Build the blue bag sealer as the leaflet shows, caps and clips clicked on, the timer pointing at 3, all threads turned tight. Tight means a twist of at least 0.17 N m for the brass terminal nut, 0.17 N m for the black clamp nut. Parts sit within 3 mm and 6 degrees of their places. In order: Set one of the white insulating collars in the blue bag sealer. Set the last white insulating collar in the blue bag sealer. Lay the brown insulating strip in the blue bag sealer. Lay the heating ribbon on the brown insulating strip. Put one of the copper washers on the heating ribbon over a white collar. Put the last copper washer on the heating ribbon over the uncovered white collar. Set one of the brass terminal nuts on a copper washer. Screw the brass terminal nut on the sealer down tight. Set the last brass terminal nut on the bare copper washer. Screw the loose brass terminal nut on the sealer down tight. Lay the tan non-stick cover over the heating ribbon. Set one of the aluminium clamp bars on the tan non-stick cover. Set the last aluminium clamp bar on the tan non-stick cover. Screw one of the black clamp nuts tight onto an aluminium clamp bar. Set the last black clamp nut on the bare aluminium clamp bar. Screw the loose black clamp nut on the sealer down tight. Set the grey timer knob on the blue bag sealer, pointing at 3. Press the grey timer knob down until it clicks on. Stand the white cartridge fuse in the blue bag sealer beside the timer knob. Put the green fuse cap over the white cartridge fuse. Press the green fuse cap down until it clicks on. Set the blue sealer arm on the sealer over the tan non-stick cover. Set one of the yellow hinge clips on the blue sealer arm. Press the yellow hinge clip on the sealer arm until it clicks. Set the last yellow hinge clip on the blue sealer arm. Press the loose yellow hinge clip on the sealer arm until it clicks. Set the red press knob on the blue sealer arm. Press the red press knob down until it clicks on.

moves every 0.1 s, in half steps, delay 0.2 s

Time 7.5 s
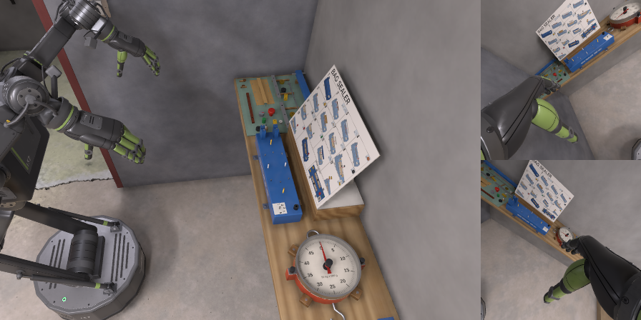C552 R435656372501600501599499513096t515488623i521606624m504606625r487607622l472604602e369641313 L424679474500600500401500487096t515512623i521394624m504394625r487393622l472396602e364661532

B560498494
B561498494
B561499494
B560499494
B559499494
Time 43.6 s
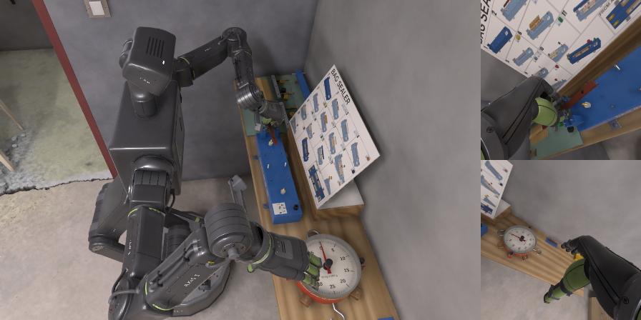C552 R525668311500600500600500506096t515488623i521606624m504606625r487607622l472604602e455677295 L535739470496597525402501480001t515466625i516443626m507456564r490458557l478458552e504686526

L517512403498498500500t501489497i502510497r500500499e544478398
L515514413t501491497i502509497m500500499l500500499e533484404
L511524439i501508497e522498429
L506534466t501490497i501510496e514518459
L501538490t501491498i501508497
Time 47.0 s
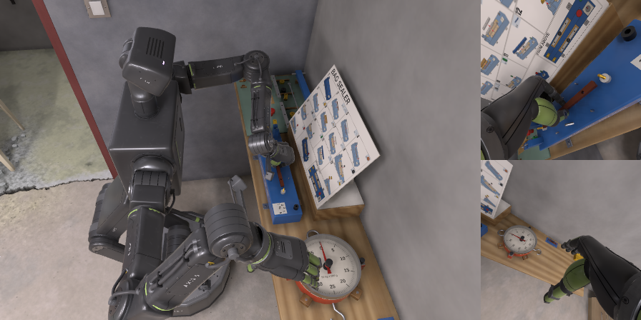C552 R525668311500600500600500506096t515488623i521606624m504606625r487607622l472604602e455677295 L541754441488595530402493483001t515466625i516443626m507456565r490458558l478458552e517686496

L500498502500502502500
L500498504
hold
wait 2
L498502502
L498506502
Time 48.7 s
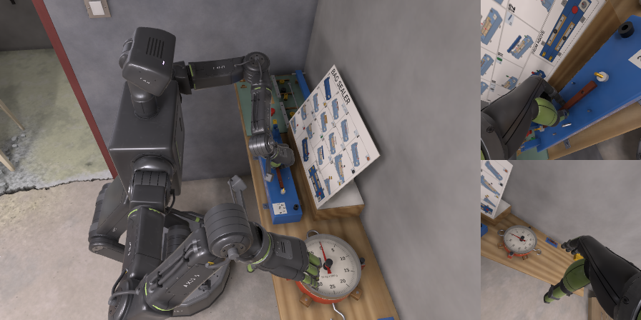C552 R525668311500600500600500506096t515488623i521606624m504606625r487607622l472604602e455677295 L541756441488595530402492483001t516466625i516443626m507456565r490458558l478458552e517688496

Lt500506499i499493499m500500502r500500502l500501502
Lt500503499i499494499r500500503l500502504
Lt500501500i500497500m500502505r500500504l500500503
Lt500499500r500500503l500500503
Li500501500m500501504l500500502
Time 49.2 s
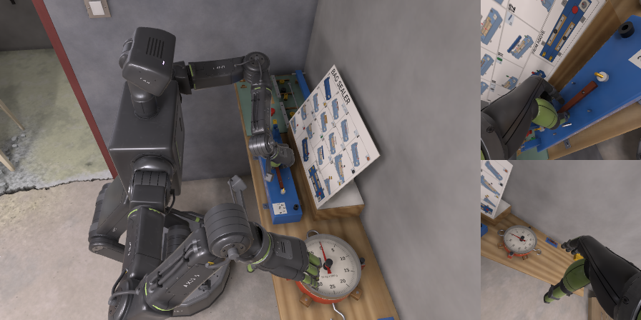C552 R525668311500600500600500506096t515488623i521606624m504606625r487607622l472604602e455677295 L541756441488595530402492483009t515471624i516437626m507456566r490458559l478460554e517688496

Lr500500502
Lm499500502r500500502l500500502
Lm499500502
Lm500500502r500501501l501500501
L498492502m500499502r500501501
L498480502
L500466508500498498500r500501501l500501501
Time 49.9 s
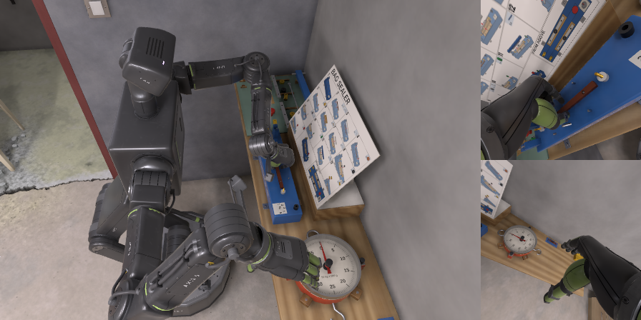C552 R525668311500600500600500506096t515488623i521606624m504606625r487607622l472604602e455677295 L541756441488595530402492483008t515470624i516437626m506457573r490458564l478460559e517688496

L499454516e493466518
L498452540496500500500r500501501
L498462570494498498500
L499468592494498498500
L501468600492498498500
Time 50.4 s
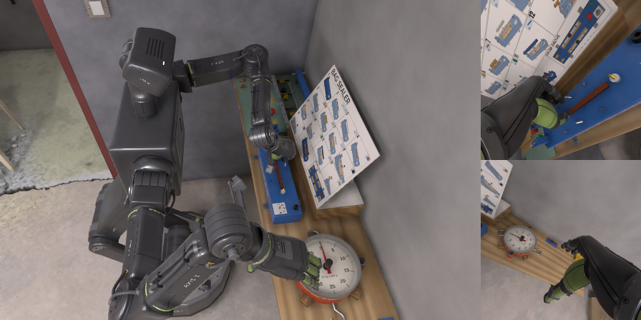C552 R525668311500600500600500506096t515488623i521606624m504606625r487607622l472604602e455677295 L541746446488595529402493483008t515470624i516437626m506457574r490460566l478461560e513681506

L500470602492498498500e442488601
L502476604492498498500e435492595
L506482605492498496500e427500592
L510490605492498496500
L516500605492498498500
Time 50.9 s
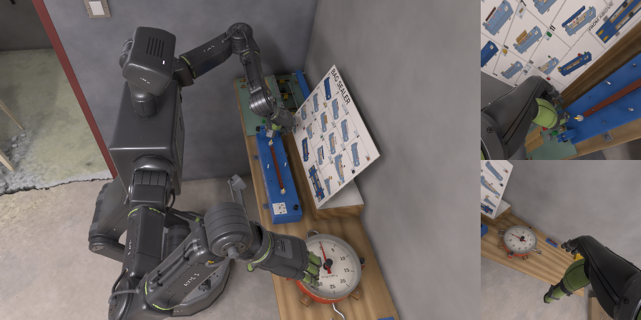C552 R525667311500600500600500506096t515488623i521606624m504606625r487607622l472604602e455677294 L542739474491597521402495481008t515470624i516437626m506457574r490460566l478461560e496679534

L520510603492498498500
L525518599492498496500
L529526598492498496500e442518537
L531532596494498496500
L531532594492498496500
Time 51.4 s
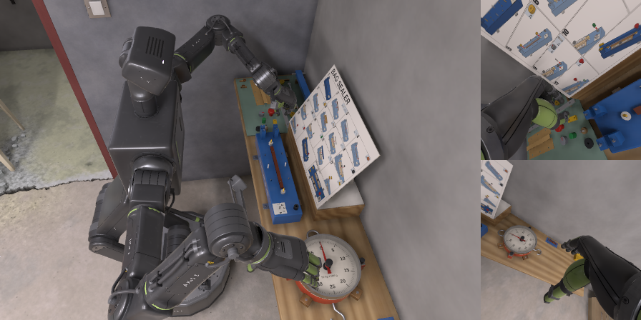C552 R525668311500600500600500506096t515488623i521606624m504606625r487607622l472604602e455677294 L548741498493599514402496480008t515470624i516437626m506457574r490460566l478461560e480684548

L531534594492498496500
L533534594492498496500
L533534592492498496500
L533532592492498494500
L531532592494498494500e496510502
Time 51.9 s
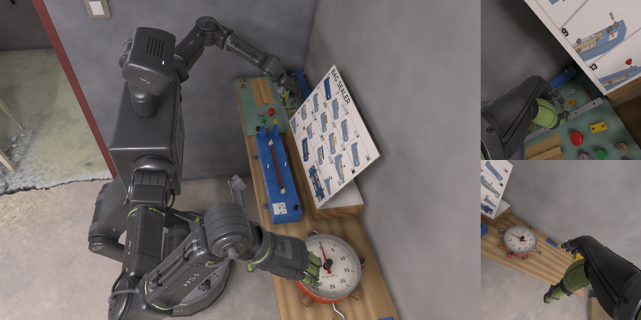C552 R525668311500600500600500506096t515488623i521606624m504606625r487607622l472604602e455677295 L557751524496600507402498479008t515470624i516437626m506457574r490460566l478461560e469690554

L531532590494498496500e508506496
L526532576494498496500
L519532555
L510530533498500498500
L503530510
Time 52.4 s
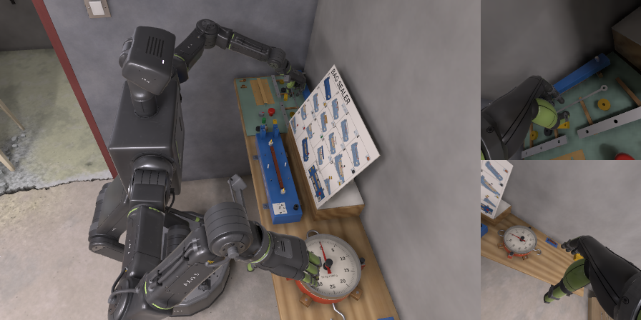C552 R525668311500600500600500506096t515488623i521606624m504606625r487607622l472604602e455677294 L567760548500600500403500477008t515470624i516437626m506457574r490460566l478461560e470693554

L498522500
L498508500
hold
hold
hold
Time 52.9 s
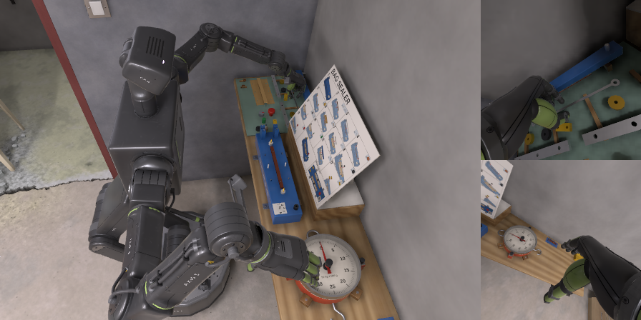C552 R525668311500600500600500506096t515488623i521606624m504606625r487607622l472604602e455677294 L568767552501600499403500477008t515470624i516437626m506457574r490460566l478461560e472696553

hold
hold
L498498498
hold
L498498498
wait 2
L498506500
L500514500
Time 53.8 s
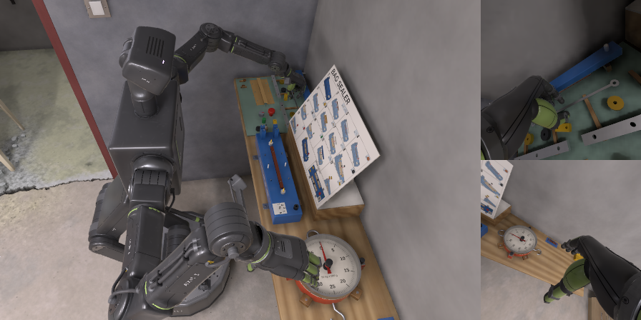C552 R525668311500600500600500506096t515488623i521606624m504606625r487607622l472604602e455677294 L568767551501600499403501477008t515470624i516437626m506457574r490460566l478461560e472696553

L500514500
L498510500
L498506500
hold
hold
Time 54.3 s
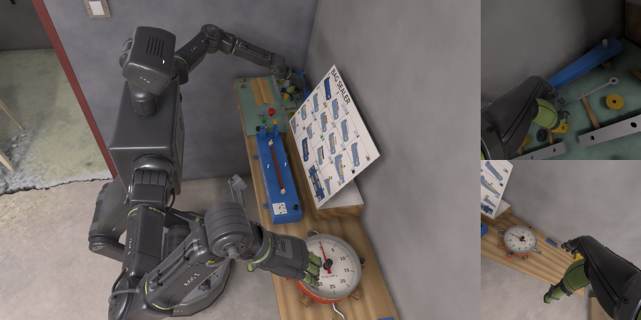C552 R525668311500600500600500506096t515488623i521606624m504606625r487607622l472604602e455677294 L569770551501600499403501477008t515470624i516437625m506457574r490460566l478461560e473697553

hold
Li499500500
L498498500498500500500
Li499499500
L496500502
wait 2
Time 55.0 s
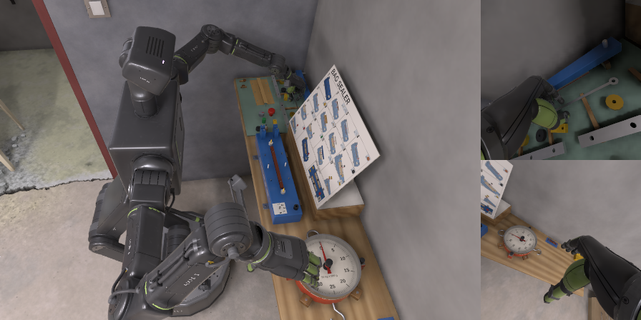C552 R525668311500600500600500506096t515488623i521606624m504606625r487607622l472604602e455677294 L569770551501600499403500477008t515470624i515437625m506457574r490460566l478461560e473697553

hold
Lt500496500i501505500
hold
Lt500496500i501505500
L498500500500502500500t500496500i501506500
Li500506500
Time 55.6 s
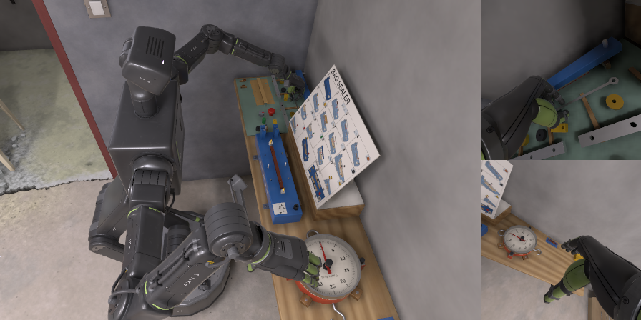C552 R525668311500600500600500506096t515488623i521606624m504606625r487607622l472604602e455677294 L569770551501600498403501477004t515467624i516440626m506457574r490460566l478461560e473697553

Lt499497500i500506499
Lt500496500i501507499
Lt500496500
Lt500499499i500503499
Lt501495498i501507497m500500499r500500499l501500499
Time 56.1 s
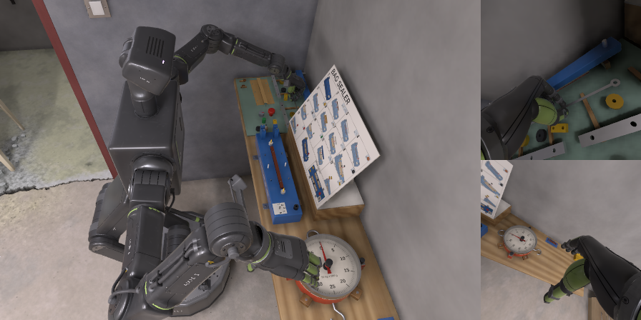C552 R525668311500600500600500506096t515488623i521606624m504606625r487607622l472604602e455677294 L569770551501600499403501478000t515463624i516445626m506457574r490460566l478461560e473697553

Lt501492497i502510496m500500497r500500497l501500497
Lt501491497i501508497
Lt501491497i501508497m500500497r500500497
L498494500m500500497r500500497l501499498
L496484502m500500497l501499498
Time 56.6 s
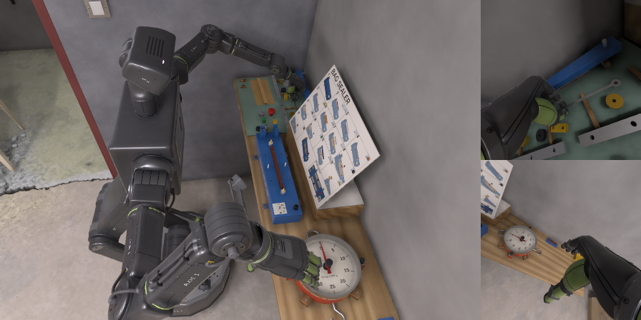C552 R525668311500600500600500506096t515488623i521606624m504606625r487607622l472604602e455677294 L569770551501600498403501478000t515462624i516447625m506456571r490460563l479461557e473697553

L494466498m500500497r500500497l500500498
L489450489m500500497r500500497l500500498
L473438475
L454434455500498500500m500500497r500499498l500499498
L445434443e451478515
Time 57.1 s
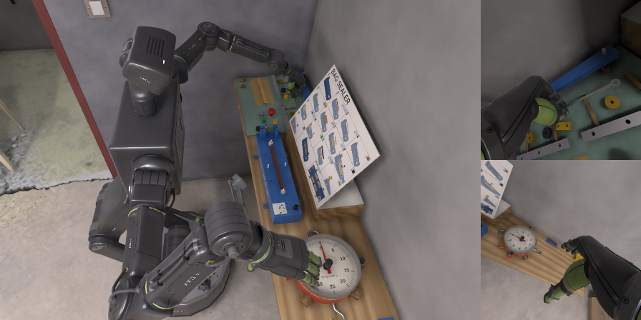C552 R525668311500600500600500506096t515488623i521606624m504606625r487607622l472604602e455677294 L567763550501600499403501478000t515462624i516447625m506456567r490460559l479460554e470695554

L443434437
L446438431m500499498r499499499l500499498
L452446421
L461458410
L469470402r500499499
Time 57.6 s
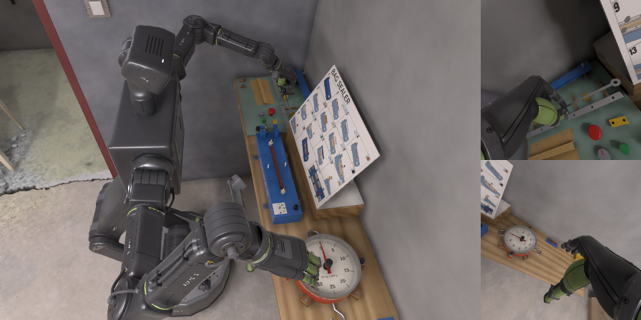C552 R525668311500600500600500506096t515488623i521606624m504606625r487607622l472604602e455677294 L551744531502600499403501477000t515462624i516447625m506455563r490459557l478459551e457690558

L478482397498498502500e537484490
L486492395e557484481
L490496393e567486476
L492498393e576482466
L492500393
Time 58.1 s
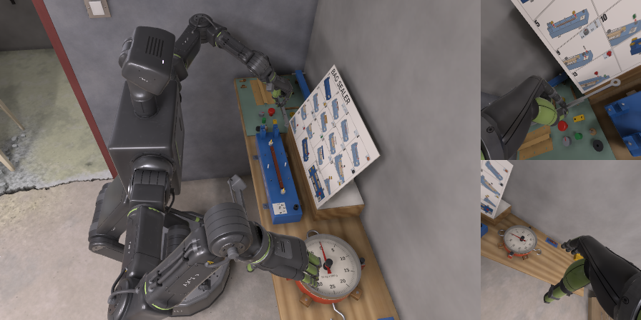C552 R525667311500600500600500506096t515488623i521606624m504606625r487607622l472604602e455677294 L545740503501600499403500476000t515462624i516447625m506455563r490458556l478458551e468687554

L490500393
L490498393
L490498395e584486432
L490500395e580486426
L490500395e577490416
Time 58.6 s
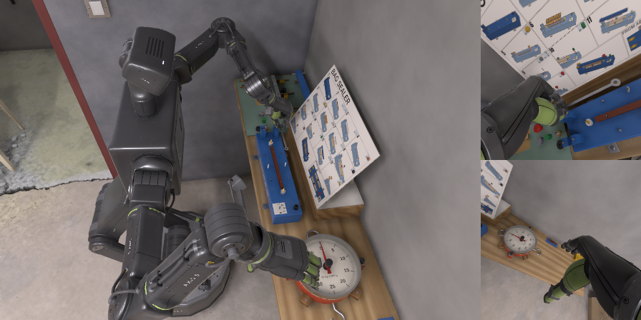C552 R525668311500600500600500506096t515488623i521606624m504606625r487607622l472604602e455677295 L543740476500600499403500476000t515462624i516447625m506455563r490458556l478458551e487684544

L490498399e569494412
L491496405500498498500e561498409
L492508425e546506424
L493526454e529514450
L495536480e515518475
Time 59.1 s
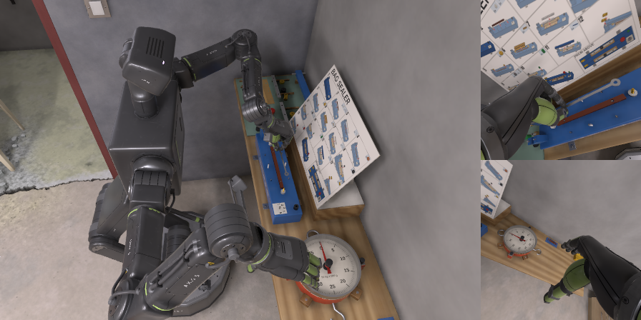C552 R525668311500600500600500506096t515488623i521606624m504606625r487607622l472604602e455677294 L541741448501600499403500475000t515462624i516447625m506455563r490458556l478458551e506682521

L496534496
L498524502
hold
L498500502
hold
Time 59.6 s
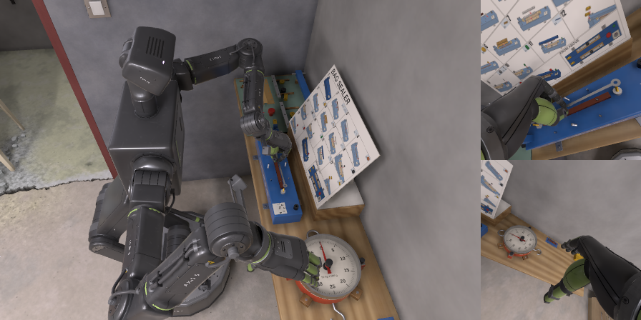C552 R525668311500600500600500506096t515488623i521606624m504606625r487607622l472604602e455676294 L541749444501600499403500475000t515462624i516447625m506455563r490458556l478458551e511686514

hold
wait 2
L498498504
L498498506
L498498504
hold
